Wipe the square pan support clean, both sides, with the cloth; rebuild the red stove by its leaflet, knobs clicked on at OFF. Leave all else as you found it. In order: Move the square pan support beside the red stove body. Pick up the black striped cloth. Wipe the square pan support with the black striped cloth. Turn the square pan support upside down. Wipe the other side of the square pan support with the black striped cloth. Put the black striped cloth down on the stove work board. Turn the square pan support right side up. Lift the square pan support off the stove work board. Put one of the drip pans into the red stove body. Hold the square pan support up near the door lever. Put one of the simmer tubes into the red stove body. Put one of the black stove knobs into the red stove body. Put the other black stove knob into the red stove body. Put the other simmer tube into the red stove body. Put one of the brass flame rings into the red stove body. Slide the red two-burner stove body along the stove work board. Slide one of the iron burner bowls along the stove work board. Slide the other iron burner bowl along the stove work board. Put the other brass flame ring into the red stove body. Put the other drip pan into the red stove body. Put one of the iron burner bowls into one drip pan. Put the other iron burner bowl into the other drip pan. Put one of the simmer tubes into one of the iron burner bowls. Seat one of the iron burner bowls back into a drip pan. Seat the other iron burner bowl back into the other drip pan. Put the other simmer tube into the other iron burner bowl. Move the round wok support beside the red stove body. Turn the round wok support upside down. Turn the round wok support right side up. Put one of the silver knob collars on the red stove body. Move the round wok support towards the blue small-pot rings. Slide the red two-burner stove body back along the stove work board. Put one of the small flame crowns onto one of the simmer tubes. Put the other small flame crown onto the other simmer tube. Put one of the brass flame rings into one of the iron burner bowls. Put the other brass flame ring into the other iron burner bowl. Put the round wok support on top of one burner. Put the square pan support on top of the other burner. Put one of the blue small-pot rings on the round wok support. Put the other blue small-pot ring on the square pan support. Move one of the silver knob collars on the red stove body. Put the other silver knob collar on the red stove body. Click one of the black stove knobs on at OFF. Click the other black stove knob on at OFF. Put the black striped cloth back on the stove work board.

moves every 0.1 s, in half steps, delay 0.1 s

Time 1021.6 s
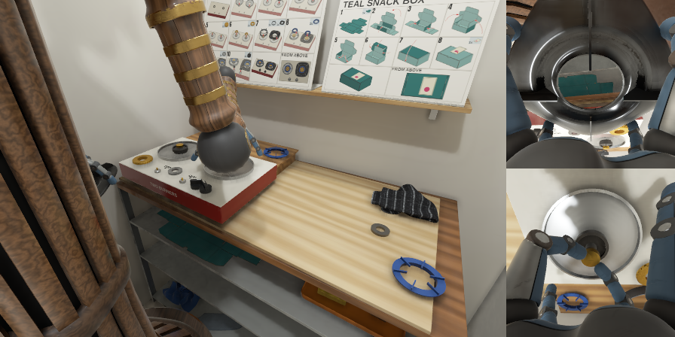C528 R475606468500600499481501598025t500478662i631500670m500523662r379500675e484553366 L359607413512598513401512495195t500626667i627500667m500373667r373500667e321526305

Lt494458511
Lt494458511
Lt494458511
R499500498 Lt494458511
R499502498 Lt494458511r562500512
R497506499 Lt494458511
R496512497 Lt494458511
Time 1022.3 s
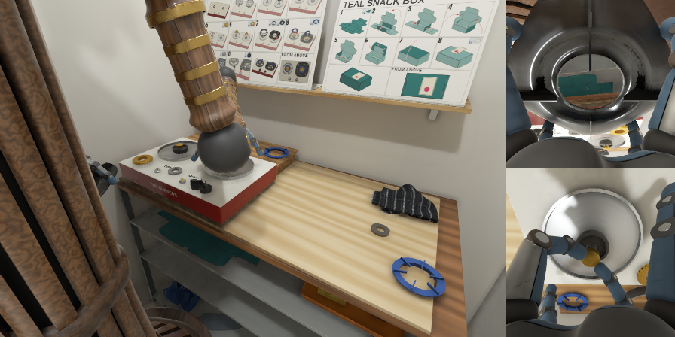C528 R475606467500600499481501598025t500478662i631500670m500523662r379500675e484553366 L359607413512598513401512495195t500626667i627500667m500373667r373500667e321526305

R496514497501500502500 Lt494458511
R499514498 Lt494458511
R500512500 Lt494458511
R499510498 Lt494458511
R499506498502500499500 Lt494458511
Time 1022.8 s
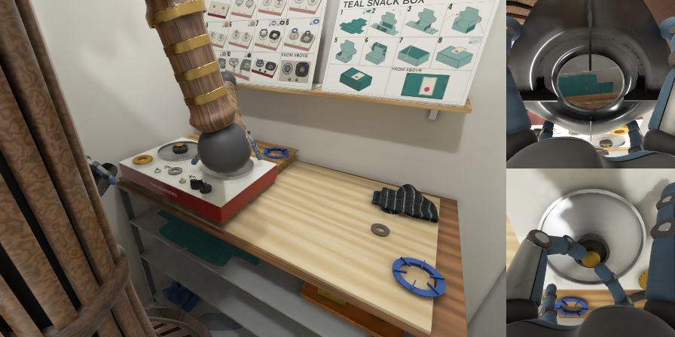C528 R475610468499600499481500598025t500478662i631500670m500523662r379500675e484553365 L359607413512598513401512495195t500626667i627500667m500373668r373500667e321526305

R499504498 Lt494458511
Lt494458511
Lt494458511
Lt494458511
Lt494458511
Lt494458511
Lt494458511
Lt494458511
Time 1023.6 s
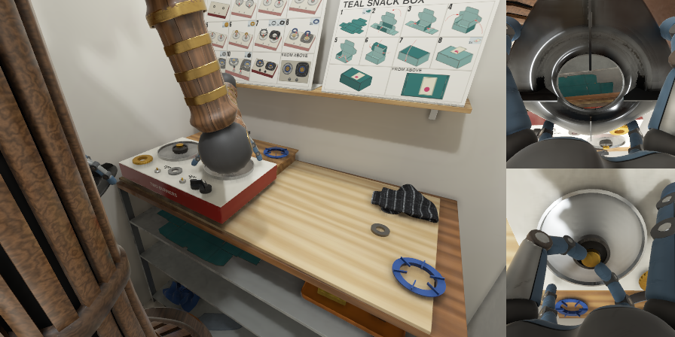C528 R475611467500600500481500598026t500478661i631500670m500523662r379500675e485553365 L359607413512598513401512495195t500626667i627500667m500373668r373500667e321526305

Lt494458511
Lt494458511
Lt494458511
Lt494458511r562499512
R499498498 Lt494458511
Lt494458511
Lt494458511
Lt494458511
R499498498 Lt494458511
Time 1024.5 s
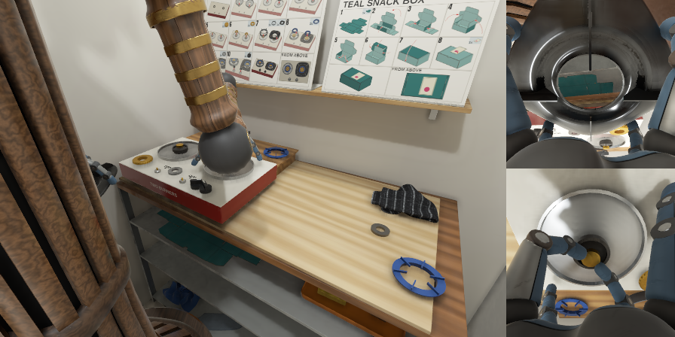C528 R475611467500600500481500598026t500478662i631500670m500523662r379500675e485553365 L359607413512598513401512495195t500626667i627500667m500373667r373500667e321526305

Lt494458511
Lt494458511
Lt494458511
Rm500497499 Lt494458511
Rt500501500i501500500m500499500 Lt494458511
Rt500499500m500501500 Lt494458511
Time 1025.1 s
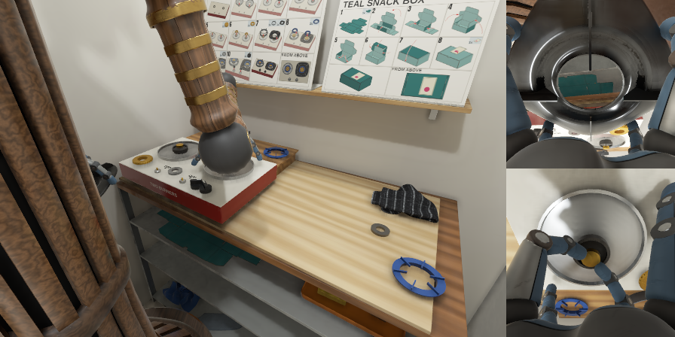C528 R475611467500600500481500598026t500478662i631500670m500523662r379500675e485553365 L359607413512598513401512495195t500626667i627500667m500373667r373500667e321526305

Lt494458511
Rt500497500m500502500 Lt494458511
Rt500495500i503500498m500505500r494500497 Lt494458511
Rt500493501i509500494m500506501r485500491 Lt494458511
Ri511500492r484500490 Lt494458511
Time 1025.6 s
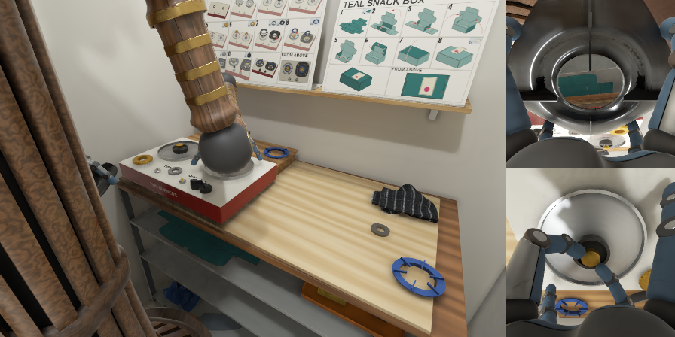C528 R475611467500600500481500598033t500474662i633500668m500526662r376500673e485553365 L359607413512598513401512495195t500626667i627500667m500373667r373500667e321526305

Ri509500493m500503501r485500489 Lt494458511
Ri506500495r489500491 Lt494458511
Ri504500496r492500494 Lt494458511
R499500498i503500497r495500496e488502499 Lt494458511
Ri503500497e475506499 Lt494458511
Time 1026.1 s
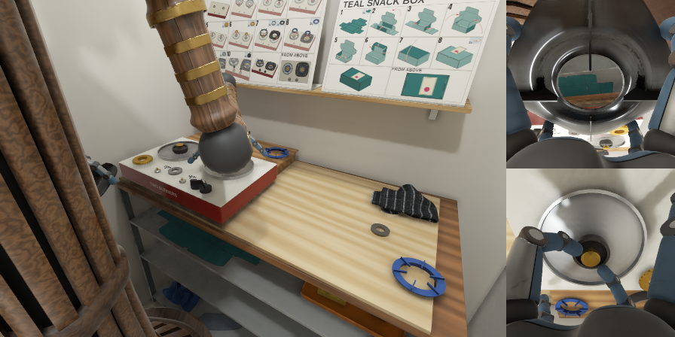C528 R475611467500600500481500598041t500470663i643500660m500530663r355500659e485553365 L359607413512598513401512495195t500626667i627500667m500373667r373500667e321526305

Ri505500496e469508500 Lt494458511
Re469508500 Lt494458511
Ri503500497e471506501 Lt494458511
Re473506500 Lt494458511
Re474504502 Lt494458511
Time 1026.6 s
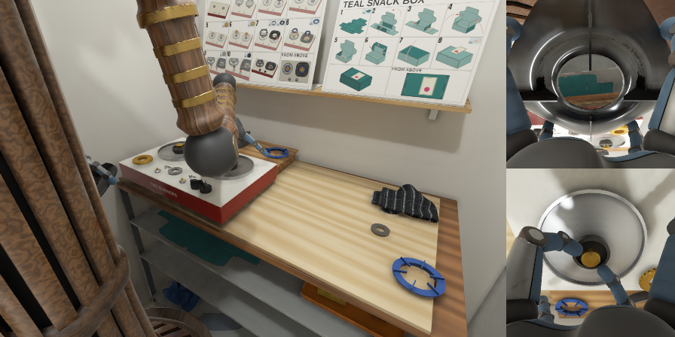C528 R475611467500600500481500598041t500470663i646500657m500530663r354500658e478554364 L359607413512598513401512495195t500626667i627500667m500373667r373500667e321526305

Re476504501 Lt494458511
R499496498 Lt494458511
R499490498 Lt494458511
R498478501 Lt494458511
R497462504 Lt494458511
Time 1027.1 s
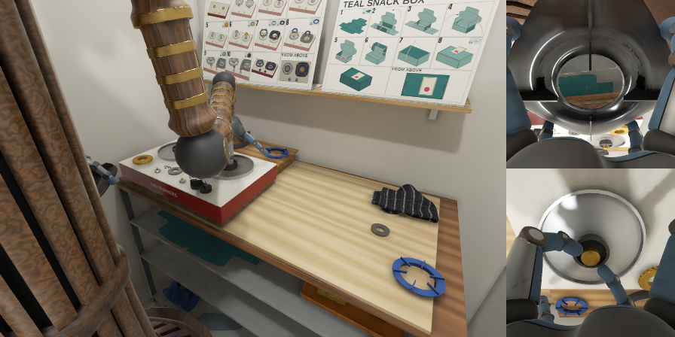C528 R475609467500600500480500598041t500470663i646500657m500530663r354500658e473555364 L359607413512598513401512495195t500626667i627500667m500373667r373500667e321526305

R493454513 Lt494458511
R483454529 Lt494458511
R474464545 Lt494458511
R468476557 Lt494458511
R469484554 Lt494458511
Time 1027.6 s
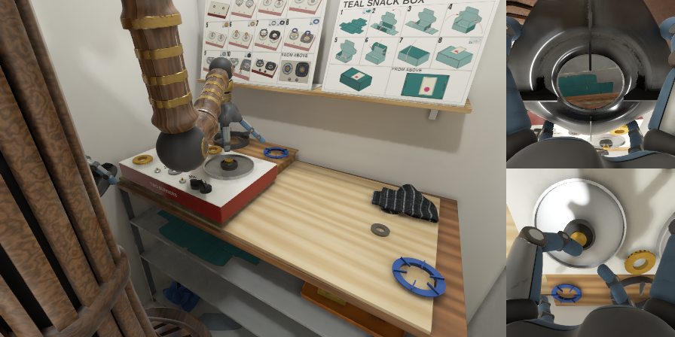C528 R471599475499600500480500598041t500470663i646500657m500530663r354500658e460556374 L359607413512598513401512495195t500626667i627500667m500373667r373500667e321526305

R478490540 Lt494458511
R488496524 Lt494458511
R495498507 Lt494458511
Lt494458511
R501498497 Lt494458511
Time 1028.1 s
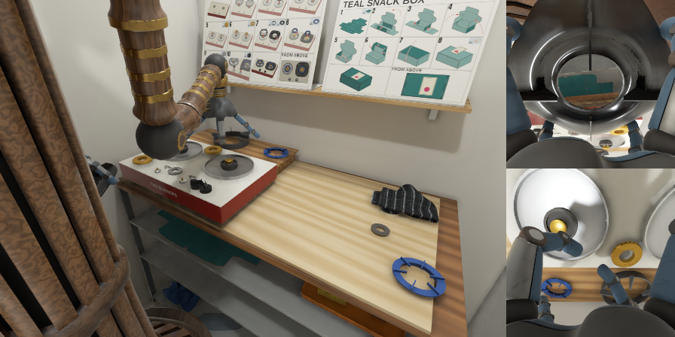C528 R466597483500600500481500598041t500470663i646500657m500530663r354500658e445555385 L359607413512598513401513495195t500626667i627500667m500373667r373500667e321526305

Lt494458511
Rt500497502i498500501m500503502r501500501 Lt494458511
Rt500482512i491500508m500518512r509500507 Lt494458511
Rt500458518i479500515m500546519r521500515 Lt494458511
Rt500441514i470500518m500563514r530500518 Lt494458511
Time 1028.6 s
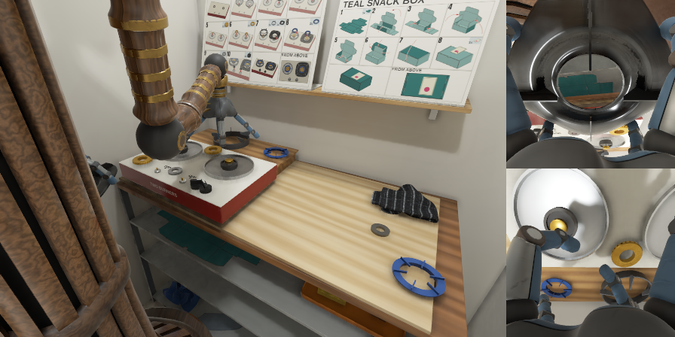C528 R467597483500600500481500598064t500458671i642500661m500541671r359500662e446555385 L359607413512598513401513495195t500626667i627500667m500373667r373500667e321526305

Rt500447504i472500514m500558503r527500514 Lt494458511
Rt500462497m500537496 Lt494458511
Lt494458511
Lt494458511
Lt494458511
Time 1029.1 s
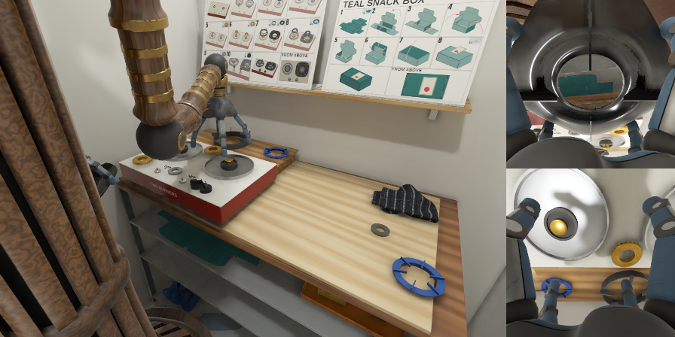C528 R467597483500600500481500598195t500391679i610500678m500608679r390500679e446555385 L359607413512598513401512495195t500626667i627500667m500373667r373500667e321526305

Lt494458511
Lt494458511r562500512
R498500501t500508500i494500500m500495500r505500500 Lt494458511
R496502506500496500500t500513500i488500500m500489500r511500500 Lt494458511
R492504515500488500500t500512500i488500500m500488500r511500500 Lt494458511
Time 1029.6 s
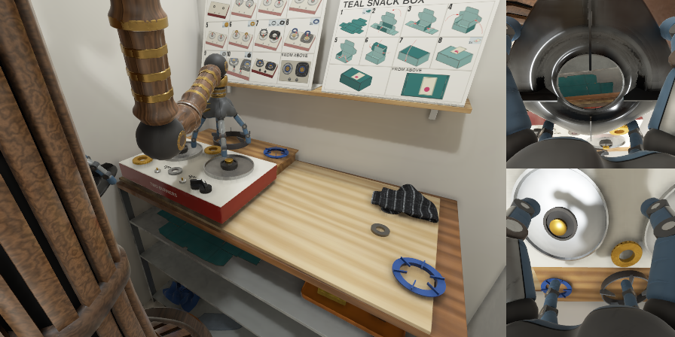C528 R466597484500600500480500598192t500395679i606500679m500606679r394500679e445555385 L359607413512598513401512495195t500626667i627500667m500373668r373500667e321526305

R486506525500480500500t500508500i488500500m500488500r511500500 Lt494458511
R480510535500474500500t500505500i488500500m500488500r511500500 Lt494458511
R475512544502470499500t500504500i488500500m500488500r511500500 Lt494458511
R474512547502466499500t500506500i488500500m500488500r511500500 Lt494458511
R474512547502464499500t500507500i488500500m500488500r511500500 Lt494458511
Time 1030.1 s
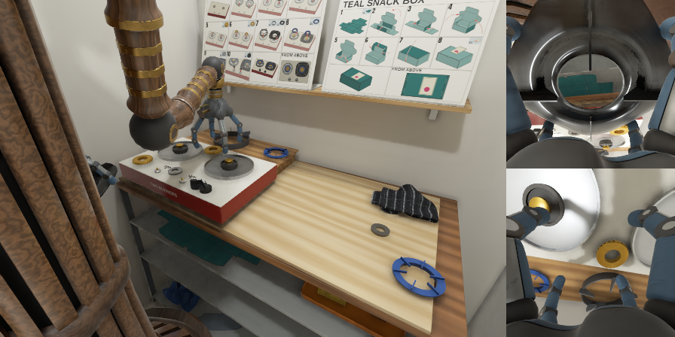C528 R462600493500600500458500591159t500408679i586500679m500586679r412500679e439552393 L359607413512598513401512495195t500626667i627500667m500373668r373500667e321526305

R476514546502466499500t500508500i488500500m500488500r511500500 Lt494458511
R476516546502468499500t500509500i488500500m500488500r511500500 Lt494458511
R479516542502470499500t500509500i488500500m500488500r511500500 Lt494458511
R483516533502476499500t500509500i488500500m500488500r512500500 Lt494458511
R489516522502484499500t500509500i488500500m500488500r512500500 Lt494458511
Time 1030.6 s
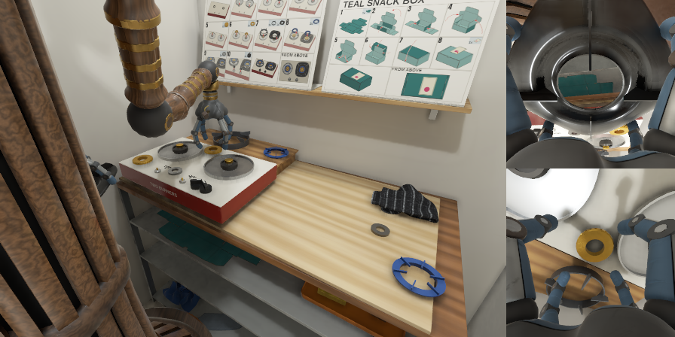C528 R455605506500600499433500574127t500421679i568500679m500568679r429500679e434548405 L359607413512598513401513495195t500626667i627500667m500373668r373500667e321526305

R492514511502492499500t500509500i495500500m500495500r512500500 Lt494458511
R496510502501496502500t500511500i495500500m500495500r505500500 Lt494458511
Rt500512500i497500500m500496500r505500500 Lt494458511
Rt500507500i499500500m500499500r501500500 Lt494458511
Rt500508499i485500497m500485497r517500497 Lt494458511r562499512
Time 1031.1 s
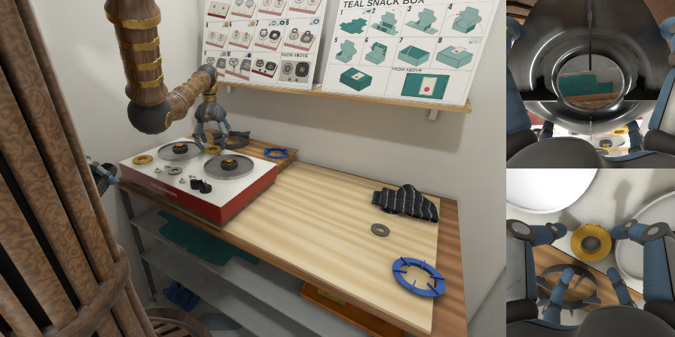C528 R454608508500600500428500569100t500438679i558500679m500558679r441500679e433547407 L359607413512598513401513495195t500626667i627500667m500373668r373500667e321526305

Rt500501500i499500500m500499500r502500500 Lt494458511
Rt500504499i496500499m500496499r504500499 Lt494458511
Rt500501500i506500501m500506501r494500501 Lt494458511
Lt494458511
Lt494458511
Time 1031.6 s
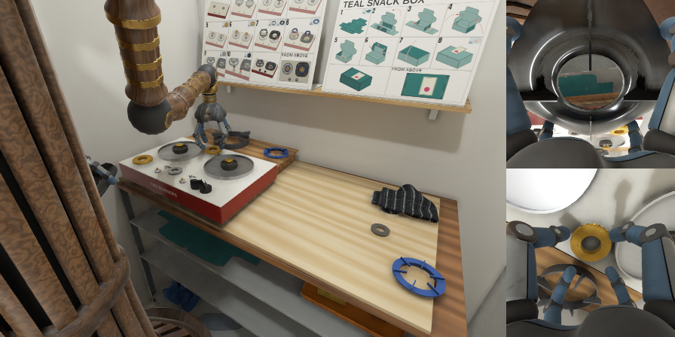C528 R454608508500600500428500569092t500443678i554500678m500554678r446500679e433547407 L359607413512598513401513495195t500626667i627500667m500373667r373500667e321526305

R504498498 Lt494458511
Re492498502 Lt494458511
Lt494458511
Lt494458511
Lt494458511
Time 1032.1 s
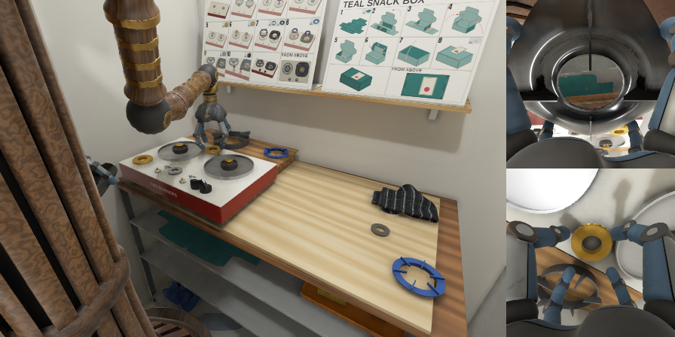C528 R454608508500600500428500569094t500443678i557500678m500556679r444500679e432546407 L359607413512598513401513495195t500626667i627500667m500373667r373500667e321526305

Lt494458511
R501504493 Lt494458511
R499510489 Lt494458511
R498518487502500499500 Lt494458511
R497524490 Lt494458511
R501522493 Lt494458511
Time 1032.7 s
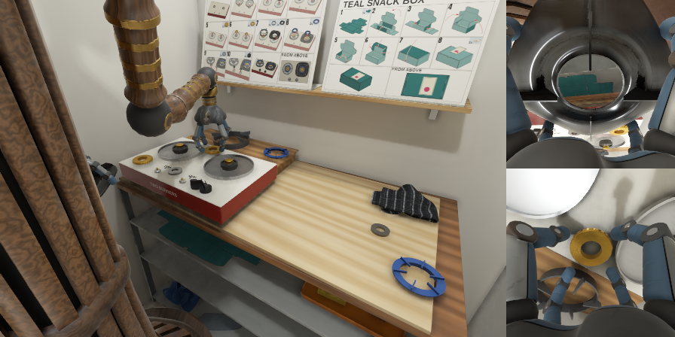C528 R454611507500600500428500569094t500443678i557500678m500556679r444500679e433547405 L359607413512598513401513495195t500626667i627500667m500373667r373500667e321526305

R501514497 Lt494458511
R501506497 Lt494458511
Lt494458511
Lt494458511
Rt500501500i498500500m500498500r502500500 Lt494458511
Rt500504500i496500500m500495500r505500500 Lt494458511
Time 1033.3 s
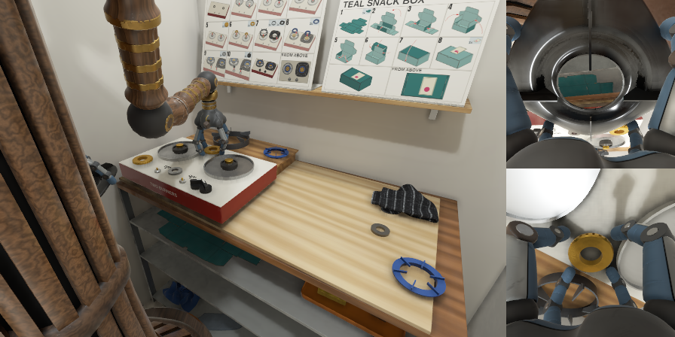C528 R454614506500600500428500569094t500443678i557500678m500556679r444500679e434548404 L359607413512598513401513495195t500626667i627500667m500373667r373500667e321526305

Lt494458511
Rt500504500i496500500m500495500r505500500 Lt494458511
Rt500504500i496500500m500496500r505500500 Lt494458511
Ri496500500m500496500r505500500 Lt494458511
Rt500504500i496500500m500496500r505500500 Lt494458511
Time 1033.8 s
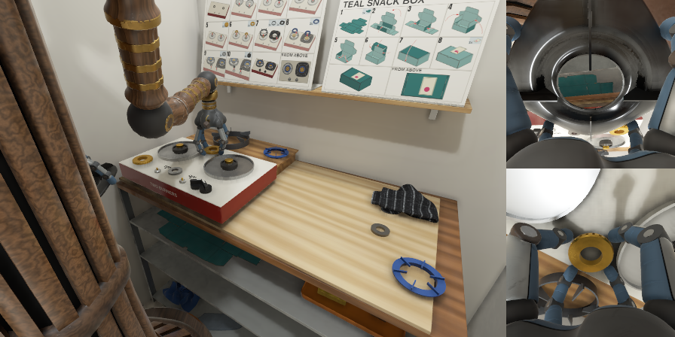C528 R454614506500600500428500569081t500449678i551500678m500550679r451500679e434548404 L359607413512598513401513495195t500626667i627500667m500373667r373500667e321526305

Rt500504500i496500500m499500500r505500500 Lt494458511
Ri496500501m500501500r500501500 Lt494458511
Rt500500501i501500500 Lt494458511
Rt500502500i495500499m500494499r507500498 Lt494458511
Rt500506498i489500496m500487497r513500496 Lt494458511
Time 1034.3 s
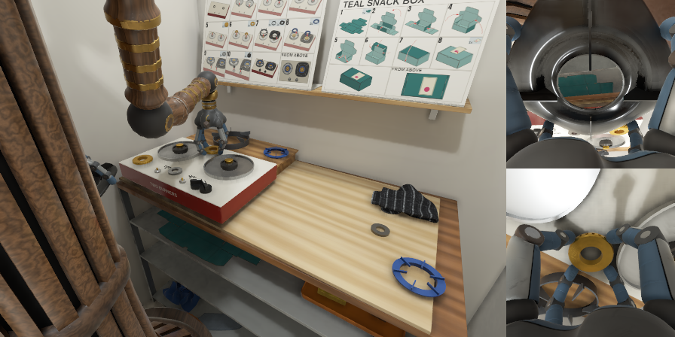C528 R454614506500600500428500569078t500452679i549500679m500549679r452501679e434548404 L359607413512598513401513495195t500626667i627500667m500373667r373500667e321526305

Rt500509496i485500495m500483495r517500494 Lt494458511
Rt500509497m500486495 Lt494458511
Lt494458511
R501492497m499487496 Lt494458511
R501486497r515500495 Lt494458511
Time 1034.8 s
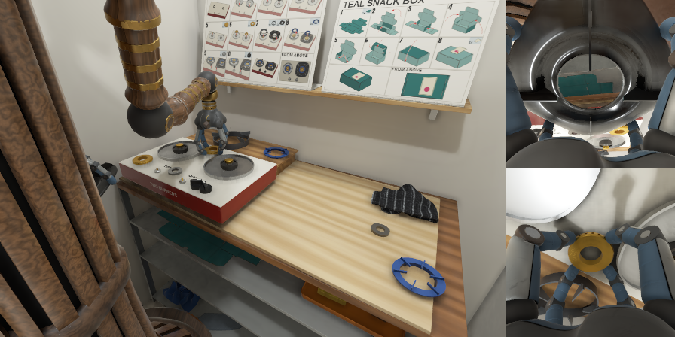C528 R454614506500600500428500569073t500453678i547499678m501546678r455500678e434548404 L359607413512598513401513495195t500626667i627500667m500373667r373500667e321526305

R501474497 Lt494458511
R501464497 Lt494458511
R507456487500502500500 Lt494458511
R514456470499506498500 Lt494458511
R526464451500510500500 Lt494458511
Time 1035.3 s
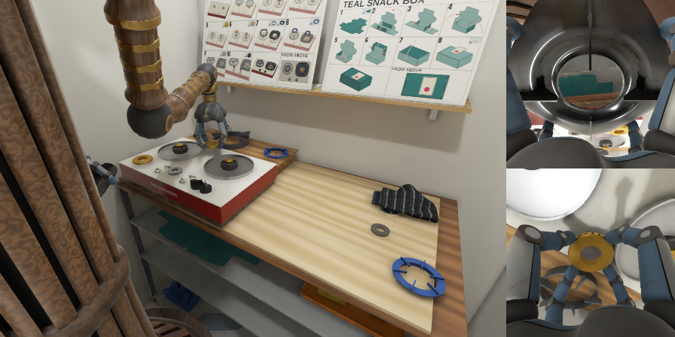C528 R455605505500600501429500570073t500454678i547499678m501546678r455500678e434548403 L359607413512598513401513495195t500626667i627500667m500373667r373500667e321526305

R537474432498512501500 Lt494458511
R547484416498516501500 Lt494458511
R550492409498518501500 Lt494458511
R553496406498518501500 Lt494458511
R550498409498516501500 Lt494458511
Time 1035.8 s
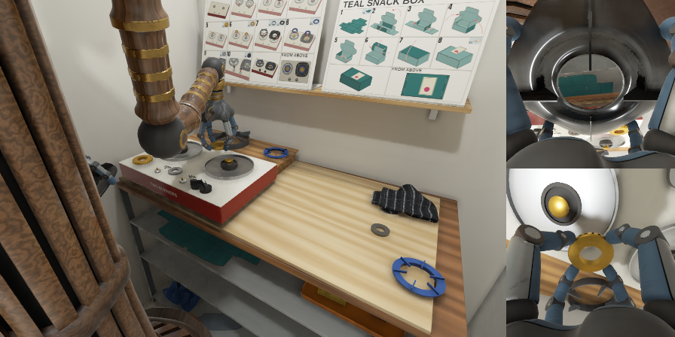C528 R465600485501600501439500580073t500454678i547499678m501546678r455500678e446554387 L359607413512598513401513495195t500626667i627500667m500373667r373500667e321526305

R543500422498514501500 Lt494458511
R533504438498512501500 Lt494458511
R521506458498508501500e552496457 Lt494458511
R511506477 Lt494458511
R504502491 Lt494458511
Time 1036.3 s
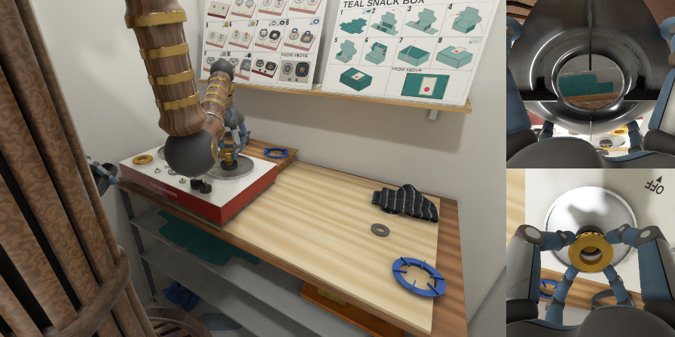C528 R475601468501600500448500585073t500453678i547499678m501546678r455500678e466556368 L359606413512598513401512495195t500626667i627500667m500373667r373500667e321526305

Lt494458511r562500512
R499498498500502500500 Lt494458511
Lt494458511
Lt494458511
Lt494458511
R499502498i486502496r515499496 Lt494458511
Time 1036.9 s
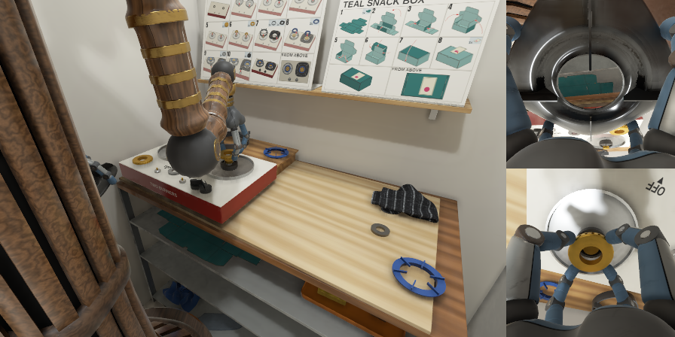C528 R475602468501600500449500586073t500454678i547499678m501546678r455500678e468556367 L359607413512598513401512495195t500626667i627500667m500373668r373500667e321526305

R499506498 Lt494458511
R499510498501500502500 Lt494458511
R499516498 Lt494458511
R502522499 Lt494458511
R502522499 Lt494458511
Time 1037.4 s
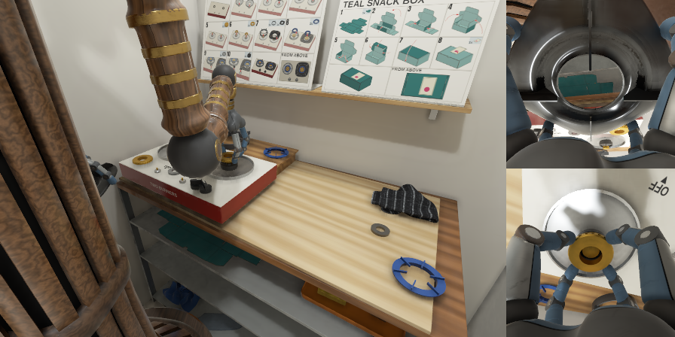C528 R475605468500600500449500586073t500453678i547500678m500546678r454500679e469556366 L359607413512598513401512495195t500626667i627500667m500373668r373500667e321526305

R499518498 Lt494458511
R499514498 Lt494458511
R499510498 Lt494458511
R499504498 Lt494458511
Lt494458511
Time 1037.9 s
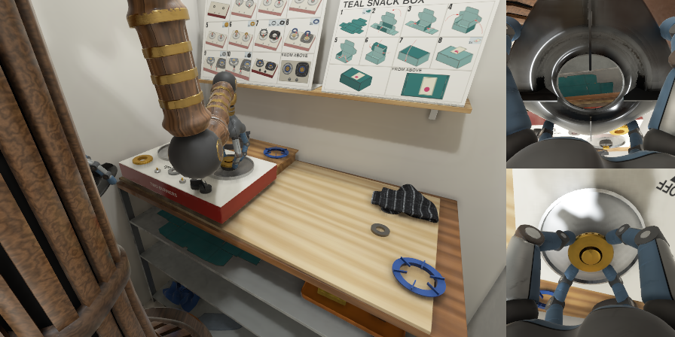C528 R475610468500600500449500586073t500453678i547500678m500546678r454500679e469556365 L359607413512598513401512495195t500626667i627500667m500373668r373500667e321526305

Ri486500496r516500495 Lt494458511
Lt494458511
Lt494458511
R499500498t500506498i489500497m500489497r513500496 Lt494458511r562499512
Rt500502499i496500499m500496499r505500499 Lt494458511
Rt500499500i501500500m500501500r499500500 Lt494458511
Rt500499500 Lt494458511
Rt500499500i501500500m500502500r498500500 Lt494458511
Rt500498500i502500500m500502500r498500500 Lt494458511
Rt500495500i505500500m500505500r494500500 Lt494458511
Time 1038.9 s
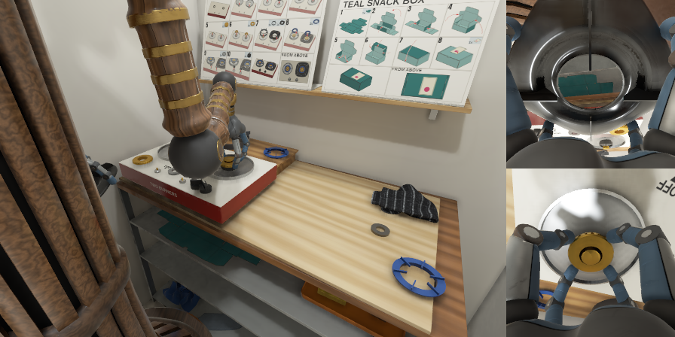C528 R475610468500600500449500586078t500451678i549499679m500549679r452500679e470556365 L359607413512598513401512495195t500626667i627500667m500373667r373500667e321526305

Rt500494500i506501500m500506500r492500500 Lt494458511
Rm500505500 Lt494458511
Lt494458511
Lt494458511
R501490497m500501500 Lt494458511
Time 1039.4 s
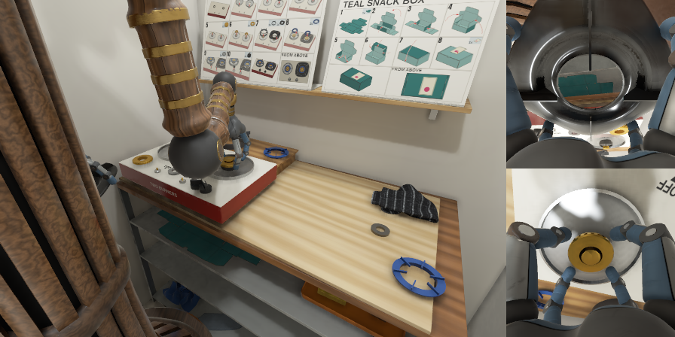C528 R475610468500600500449500586090t500445678i555500679m501555679r444500679e470556365 L359607413512598513401512495195t500626667i627500667m500373667r373500667e321526305

R501480497t500499500 Lt494458511
R499468498 Lt494458511
R499458498 Lt494458511
R499462498 Lt494458511
R497472499t500499500i501500500m499501500 Lt494458511
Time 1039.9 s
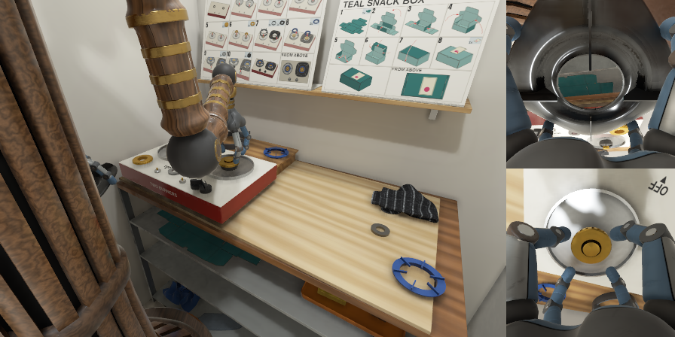C528 R475602468500600500449500586092t500444678i555500679m501555679r444500679e468556366 L359607413512598513401512495195t500626667i627500667m500373667r373500667e321526305

R487486502500502500500 Lt494458511
R475496504500504500500i501500500m500501500 Lt494458511
R452502507500510500500 Lt494458511
R429504511500516500500 Lt494458511
R410504517500518500500 Lt494458511
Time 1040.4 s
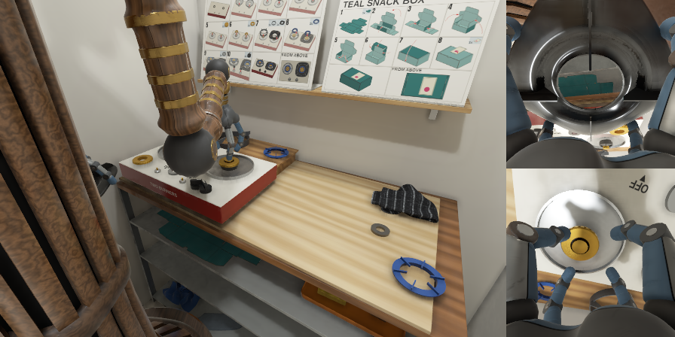C528 R467600469500600500454499589093t500443678i556500679m500556679r444500679e466556368 L359607413512598513401512495195t500626667i627500667m500373667r373500667e321526305

R396504520498522501500 Lt494458511
R391506520500524500500 Lt494458511
R391506520500522500500 Lt494458511
R393506519500522500500 Lt494458511
R390506518501524502500 Lt494458511
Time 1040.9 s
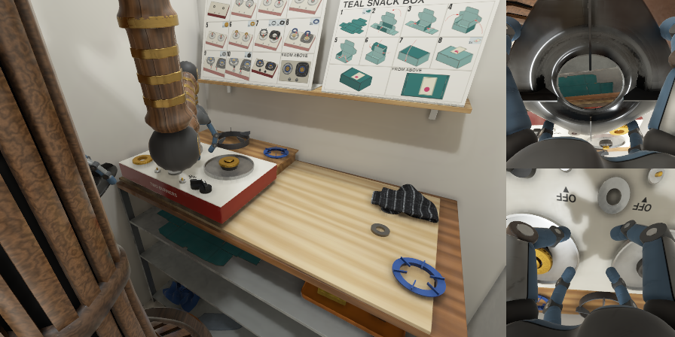C528 R439602475500600500473500596093t500443678i556500679m500556679r444500679e457556374 L359607413512598513401512495195t500626667i627500667m500373667r373500667e321526305

R390504518501524502500 Lt494458511
R393504519500524500500e439494529 Lt494458511
R393506519501522502500e434490529 Lt494458511
R391506520501522502500 Lt494458511
R396504520500522500500 Lt494458511
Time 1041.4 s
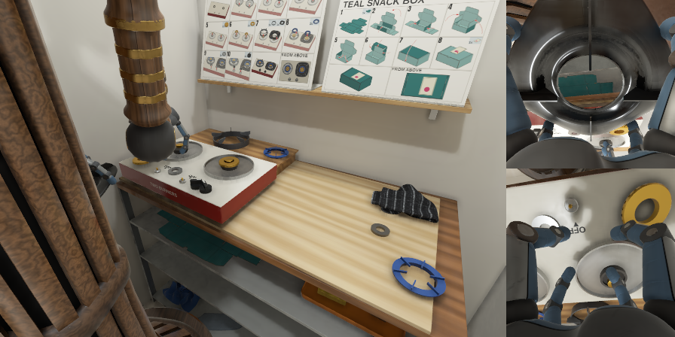C528 R409604481500600500496500600093t500443678i556500679m500556679r444500679e441555383 L359607413512598513401512495195t500626667i627500667m500373667r373500667e321526305

R397506519501522502500 Lt494458511
R411508514503520501500 Lt494458511
R431510510503514501500 Lt494458511
R456508507501508502500 Lt494458511
R479506502501506502500 Lt494458511
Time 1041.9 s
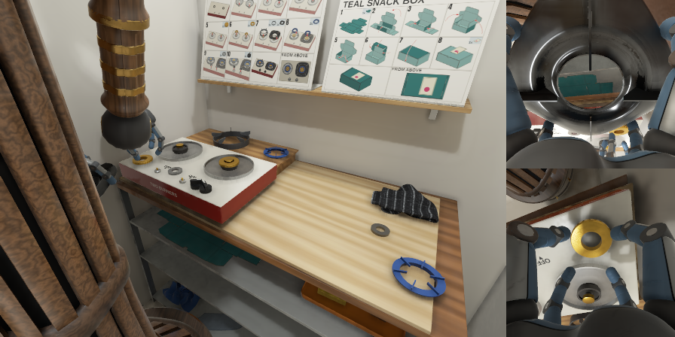C528 R385607486500600500513500599093t500443678i556500679m500556679r444500679e425550390 L358607413512598513401513495195t500626667i627500667m500373667r373500667e321526305

Lt494458511
R501500497 Lt494458511
Lt494458511
Lt494458511
Lt494458511
R502504495 Lt494458511
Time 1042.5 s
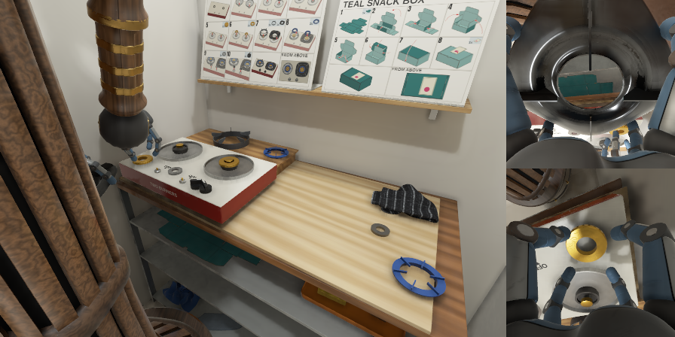C528 R384608486500600500515500599093t500443678i556500679m500556679r444500679e423549390 L359607413512598513401513495195t500626667i627500667m500373667r373500667e321526305

R503510487 Lt494458511
R503518485 Lt494458511
R503522487 Lt494458511
R501520493 Lt494458511
R501514497 Lt494458511
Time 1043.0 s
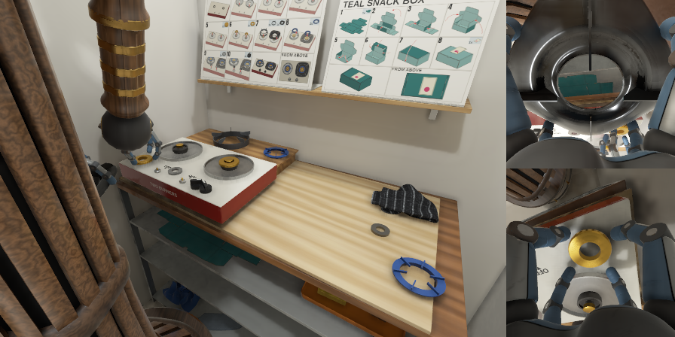C528 R384612484500600500515500599093t500443678i556500679m500556679r444500679e426550389 L359607413512598513401513495195t500626667i627500667m500373667r373500667e321526305

R501508497 Lt494458511
Lt494458511
Rt500501501i498500500m500498500r503500500 Lt494458511
Rt500504501i495500500m500495500r505500500 Lt494458511
Lt494458511
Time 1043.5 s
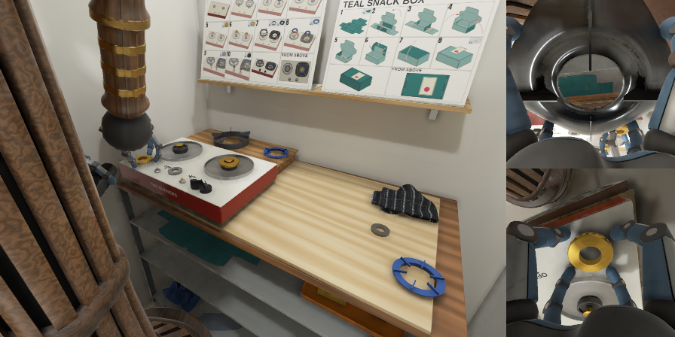C528 R384614484500600500515500599093t500443679i556500679m500556679r444500679e426550389 L358607413512598513401513495195t500626667i627500667m500373667r373500667e321526305

Rt500506500i495500500m500495500r505500500 Lt494458511
Rt500506500i495500500m500496500r505500500 Lt494458511r562500512
Rt500506500i495500500m500496500r505500500 Lt494458511i433498513
Rt500506500i495500500m500496500r505500500 Lt494458511
Rt500501499i495500500m500496500r505500500 Lt494458511
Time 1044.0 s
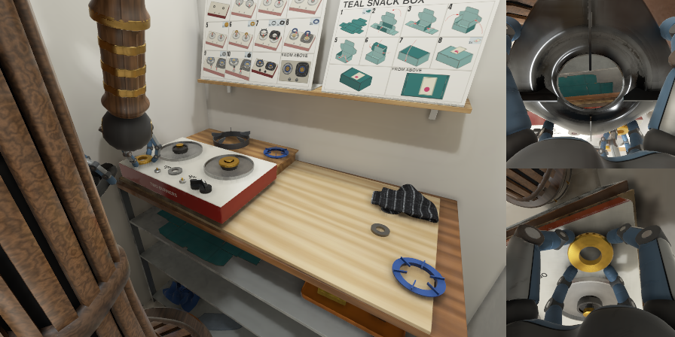C528 R384614483500600500515500599078t500452679i548500679m500549679r451500679e426550389 L358607413512598513401513495195t500626667i627500667m500373667r373500667e321526305

Rt500503499i497500499m500497499r504500499 Lt494458511i433499513
R502500499t500507497i491500497m500491497r509500497 Lt494458511r561499512
Rt500512496i486500495m500486495r515500495 Lt494458511
Ri485500495m500485495r515500495 Lt494458511r562499512
Lt494458511
Lt494458511
Lt494458511
R502494499 Lt494458511
R502486499 Lt494458511
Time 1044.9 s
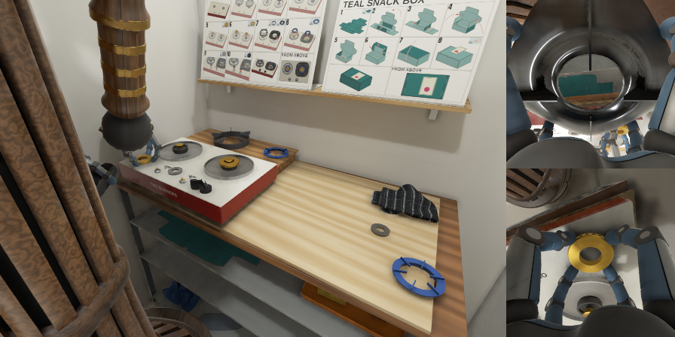C528 R384614484500600500515500599074t500454678i546500678m500547678r453500678e426550389 L358607413512598513401513495195t500626667i627500667m500373667r373500667e321526305

R501474497 Lt494458511
R504464498 Lt494458511
R511458503500496500500 Lt494458511
R522456513500494500500 Lt494458511
R540464526500490500500e490494516 Lt494458511
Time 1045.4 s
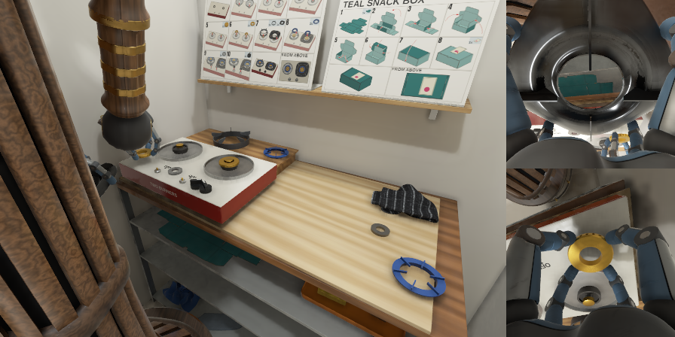C528 R385606485500600500513500599074t500454678i546500678m501547678r453500678e425550389 L358607413512598513401513495195t500626667i627500667m500373667r373500667e321526305

R558472538500486500500e491492522 Lt494458511
R571482547500482500500 Lt494458511
R581488553500478500500 Lt494458511
R583494557500478500500 Lt494458511
R579494554502480499500 Lt494458511
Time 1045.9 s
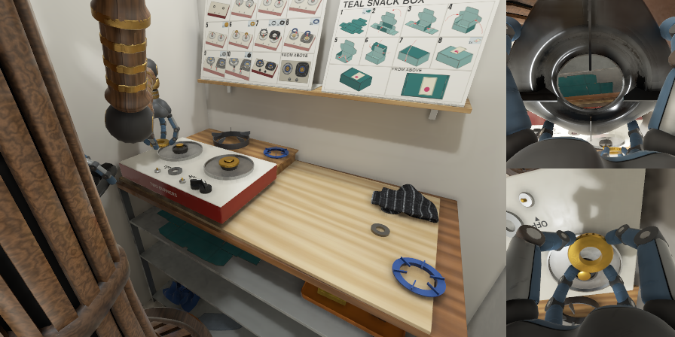C528 R402601497499600500497500600074t500454678i546500678m501547678r453500678e425548396 L358607413512598513401513495195t500626667i627500667m500373667r373500667e321526305

R567498544502484499500 Lt494458511
R553500534502486499500 Lt494458511
R533502521 Lt494458511
R517502511502496499500 Lt494458511
R508502503 Lt494458511
